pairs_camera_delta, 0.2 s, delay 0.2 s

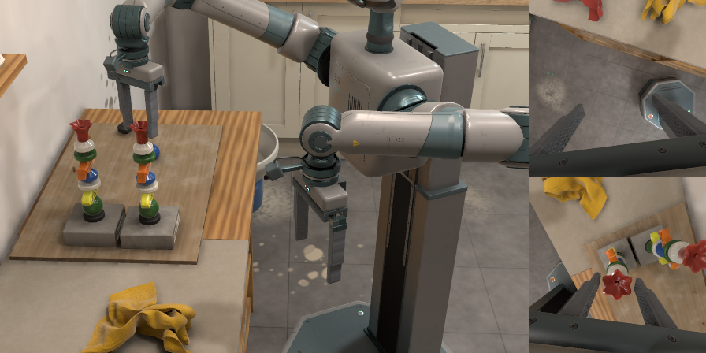R -288 -113 1786, 0 85 52, -84 -29 47, 64. L 97 143 1426, 0 85 53, -38 -49 79, 128. Base. Camera 2018, 0 -85 -52

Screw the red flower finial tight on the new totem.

R: position x=+1 y=+0 z=+0 rotation rx=+0.0 ry=-50.3 rz=-31.2 | L: position x=+0 y=+0 z=+0 rotation rx=-0.1 ry=+0.0 rz=+0.0 | base forward=+0 left=+0 turn_left=+0.0
